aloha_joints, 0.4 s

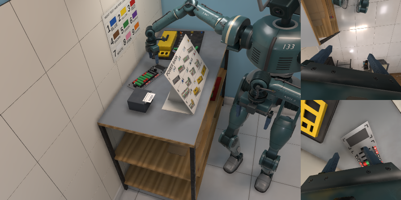R joints 49 110 -93 67 123 -59 -34, 127 -748 74, 0 -1 -100, 32 95 -1, 76. L joints 87 26 -75 106 91 -104 79, 411 67 223, 0 0 -100, 0 100 0, 110. Torso joints 415. Base. Camera 1154 294 1044, -49 -55 -68, -66 74 -13
[1.511, 0.459, -1.305, 1.845, 1.585, -1.815, 1.381, 1.00, 0.849, 1.924, -1.622, 1.168, 2.145, -1.024, -0.596, 0.69, 0.415, 0.000, 0.000, 0.000]

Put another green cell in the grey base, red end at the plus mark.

[1.511, 0.459, -1.305, 1.845, 1.585, -1.815, 1.381, 1.00, 0.863, 1.937, -1.677, 1.143, 2.190, -1.013, -0.603, 0.66, 0.415, 0.000, 0.000, 0.000]
